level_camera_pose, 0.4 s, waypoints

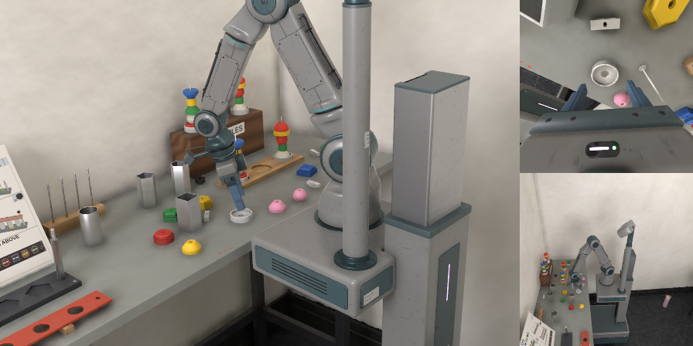R -87 732 1586, 26 97 2, -4 0 100, 74. Base. Camera 789, -2 39 92, 100 5 0
R478683646526597502496500600074 B500500500

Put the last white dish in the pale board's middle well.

R479691645526597501496500600074
